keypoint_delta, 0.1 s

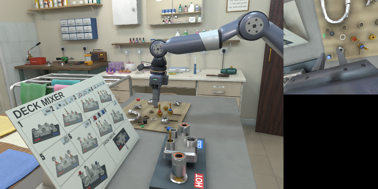R 49 289 873, -8 100 2, 24 0 97, 38. Base. Camera 416, -1 28 96, 100 4 0

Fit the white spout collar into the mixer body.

R492533550503500500508500499 B500500500
